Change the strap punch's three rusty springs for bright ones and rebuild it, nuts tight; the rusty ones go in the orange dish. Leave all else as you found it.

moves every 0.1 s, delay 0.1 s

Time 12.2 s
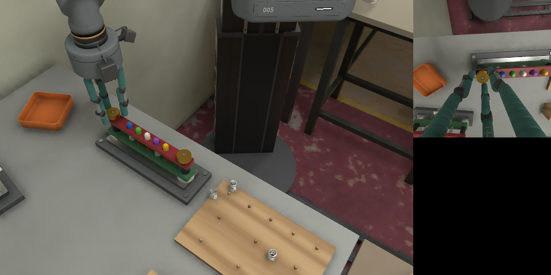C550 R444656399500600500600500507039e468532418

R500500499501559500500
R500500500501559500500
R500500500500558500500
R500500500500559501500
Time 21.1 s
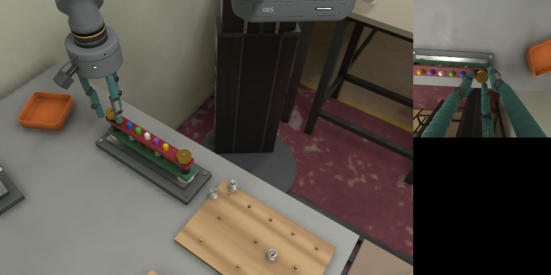C550 R444656399500600500400500493039e473533414

R500501500501559500500
R500500499501557500500
R500500500500551500482
R500500500500533501500
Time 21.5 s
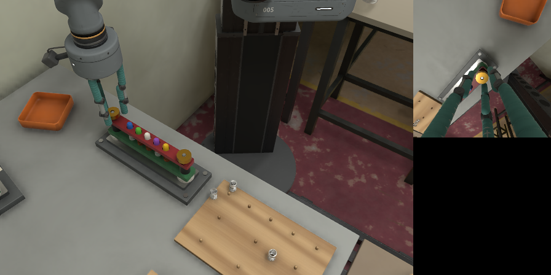C550 R444656399500600500424500565039e476534413

R500500500500514500500
R500500500
hold
hold
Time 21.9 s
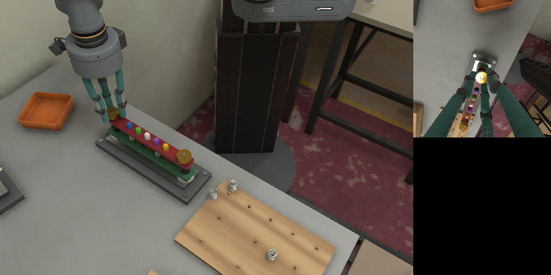C550 R444656399500600500457500590030e476535413

hold
hold
R499500500500477500500
R499500500500453501500
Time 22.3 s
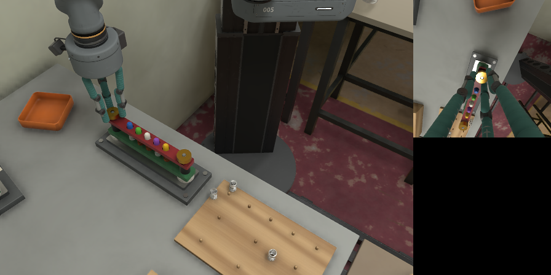C550 R444656399500600500457500590029e476535413

R499500500500443501500
R499500500500442500500e493496502
R499500500500441500500
R499500500499441501500
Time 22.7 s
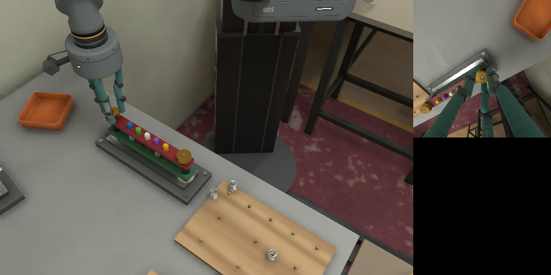C550 R444656399500600500406500533029e474534414

R500500500499441501500
R499500500499441500500
R499500500499441500500
R499500500499441500500
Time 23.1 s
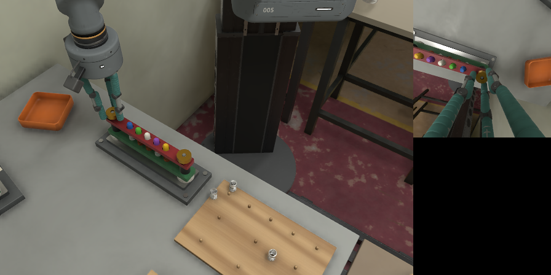C550 R444656399500600500415500447029e472533414

R499500500499441500500
R499500500499441500500
R499500500499441500500
R499500500499441500500
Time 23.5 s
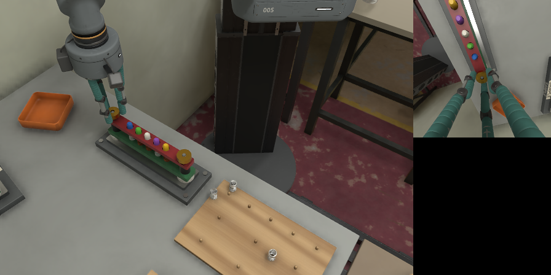C550 R444656399500600500489500401029e471532415

R499500500500440499500
R499500500500440499500
R499500500499442499500
R499500500500442499500
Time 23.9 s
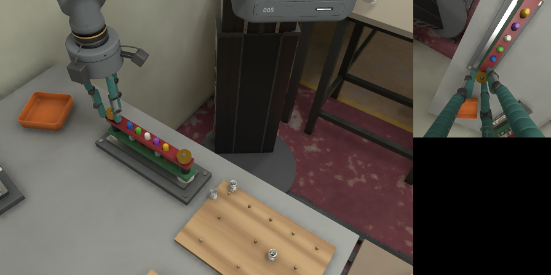C550 R444656399499600500571501430029e470531416

R499500500500440500500
R499499500500441500500
R499499500500441500500
R499499500500441500500
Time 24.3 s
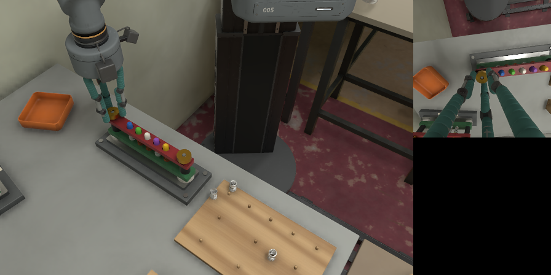C550 R444656399500600500599500511029e469531418

R499499500500441500500
R499498500500442500500
R499498500500441500500
R499498500500441500500
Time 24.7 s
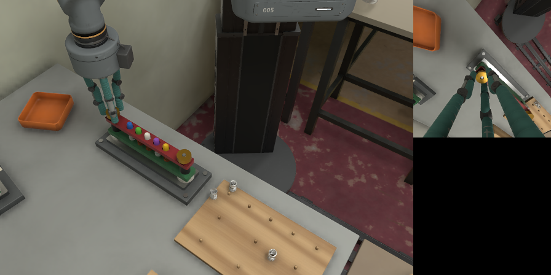C550 R444656399500600500554500584029e468532420

R500497500500442500500
R500497500500447500500
R500497500500468500500
R500497501500489500500
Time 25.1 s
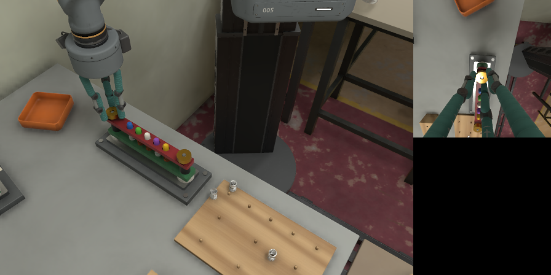C550 R444656399500600500480500598029e467532421

hold
hold
R500497500500501500510
hold
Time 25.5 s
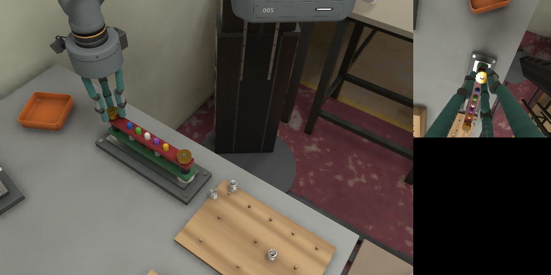C550 R444656399500600500462500592029e467532421

hold
hold
R500501500500503500500
R500501501500522500500
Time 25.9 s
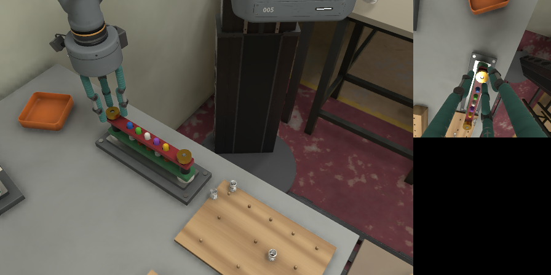C550 R444655399500600500463500593040e468532422

R500500501500543500500
R500500500500555500500
R500500500500558499500
R500500500500558499500e499501498
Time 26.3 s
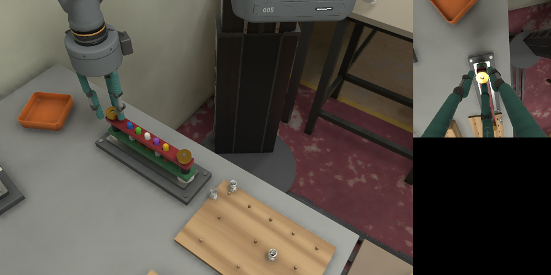C550 R444655399500600500517500599040e468531421

R500500500501558500500
R501501500501559500500
R501501500500560500500
R500500500500559500500
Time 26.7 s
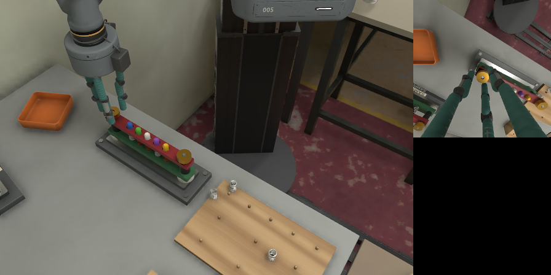C550 R444655399500600500587500549040e468531419

R499500500501559500500
R500500500501558500500
R500500499500559500500
R500500500500559500500
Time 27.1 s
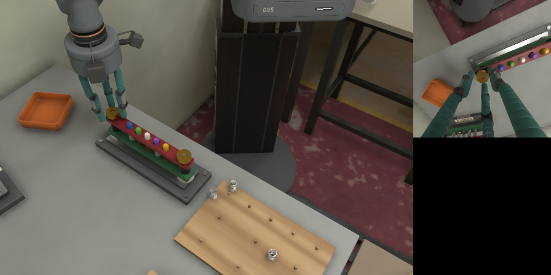C550 R444655399500600500596500473040e469531417

R499500500500559500500
R500500500501559500500
R500500500501559500500
R500501500501559501500
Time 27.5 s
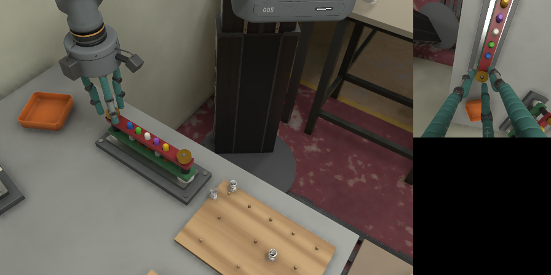C550 R444655399501600500529500404040e470531416

R500501500500560501500e502500498
R500500500500559500500
R500500501500559500500
R500500500500559500500
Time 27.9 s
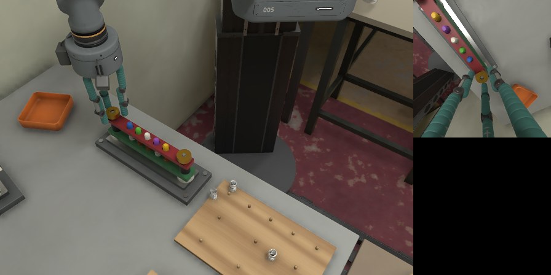C550 R444655399500600500443500418040e471532415

R501500499501559500500
R500500500501559500500
R499500500500559500500
R500500500500559500500
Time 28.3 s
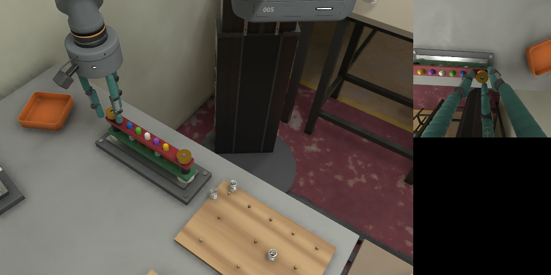C550 R444655399500600500402500482040e474533414

R501501500501558500500
R500501499501557500500
R500500499501551500481
R500499500500533500500
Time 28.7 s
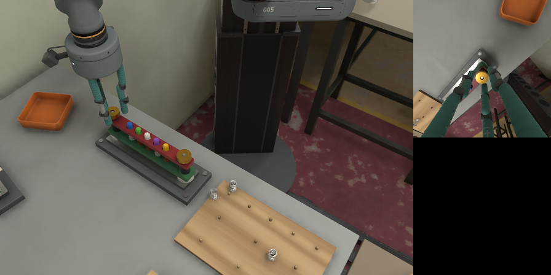C550 R444656399500600500424500565040e476534413

R500500501500514500500
hold
hold
R500500500500476501500
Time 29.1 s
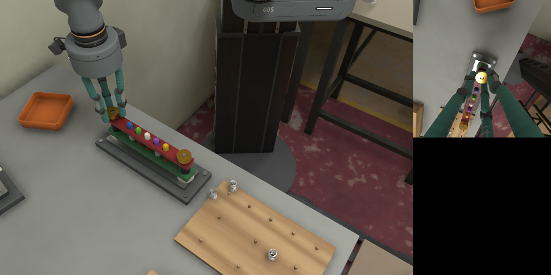C550 R444656399500600500457500590030e476535413

R500500500500453501500
R499500500500444500500
R499500500500441500500e493496502
R499500500500441501500
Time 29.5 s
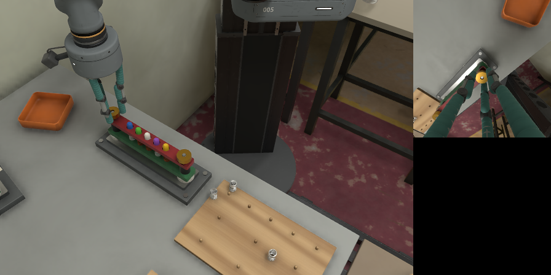C550 R444656399501600500415500553029e475534413

R499500500499442500500
R500500500499441500500
R500500500499441500500
R499500500499441500500
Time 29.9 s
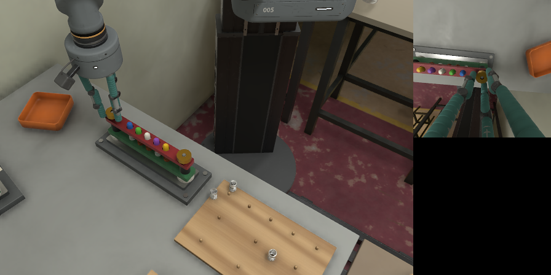C550 R444656399500600500406500467029e473533414

R499500500499441500500
R499500500499441500500
R499500500499441500500
R499500500499441500500
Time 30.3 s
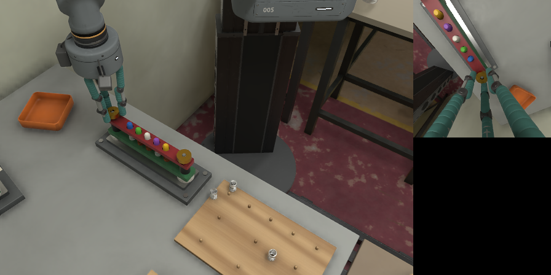C550 R444655399500600501467500406029e472532415

R499500500499441499500
R499500500499440499500
R499500500500441499500
R499500500500442500500
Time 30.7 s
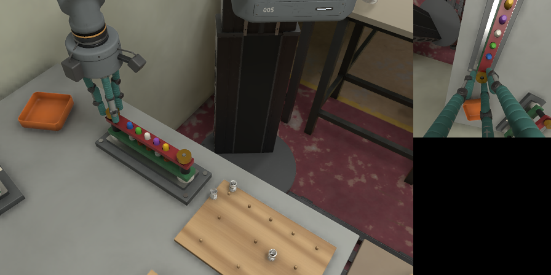C550 R444655399500600500554500416029e470531416

R499500500500441500500
R499500500500441499500
R499500500500441500500
R499499500500441500500
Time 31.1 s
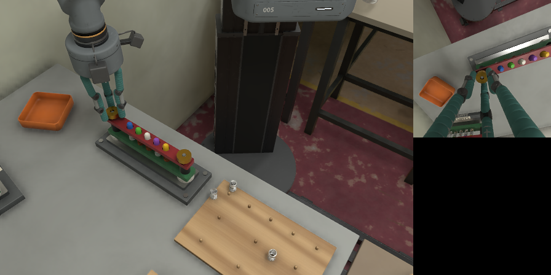C550 R444655399500600500599500488029e469531418

R499499500500441500500
R499499500500440500500
R499498500500441500500
R499498500500441500500
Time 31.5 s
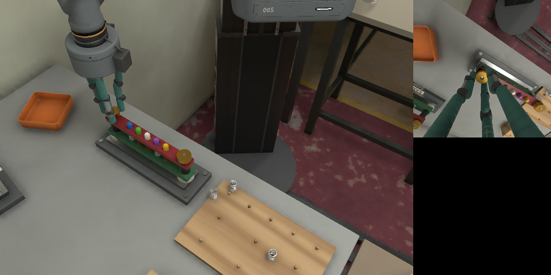C550 R444655399500600500571500571029e468531419

R500498500500441500500
R500497500500443500500
R500497500500447500500
R500497501500467500500
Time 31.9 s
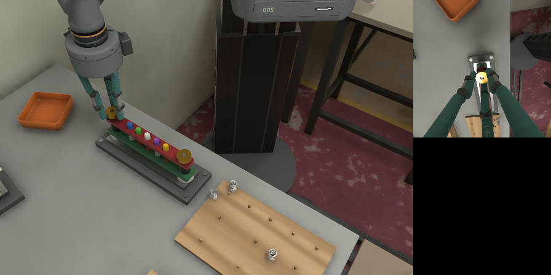C550 R444655399500600500490500600029e468532421

hold
hold
hold
R500497500500500500510
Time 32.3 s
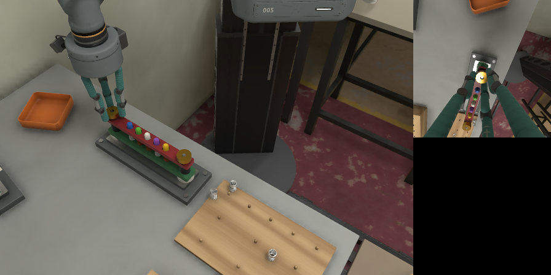C550 R444655399500600500462500592029e467532422

hold
hold
hold
R500501500500512500500
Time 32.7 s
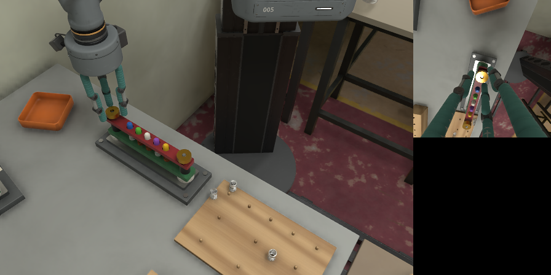C550 R444654399500600500462500593040e468531422

R500501500500534500500e499501501
R500500500500550500500
R500500501500557500500
R500501500500559500500
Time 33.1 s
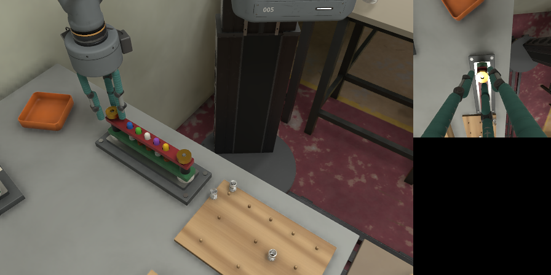C550 R444654399500600500505500600040e468531422

R500501499500559500500
R501500500500559499500
R500500501500559499500
R500500501501559500500
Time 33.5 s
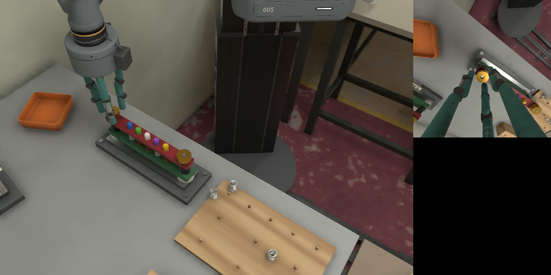C550 R444655398500600500574500567040e468531420

R500500500501559500500
R500500499500559500500
R500500500500560500500
R500500500501558500500
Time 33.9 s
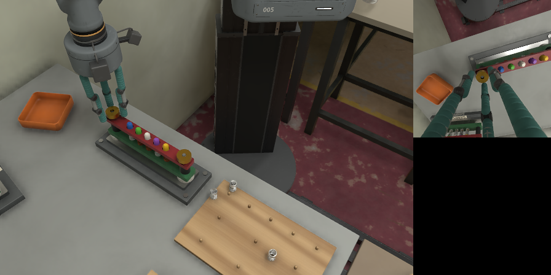C550 R444655399500600500596500473040e469531418

R500500500501558500500
R500500499500559501500
R500500500500559501500
R500500500500559500500
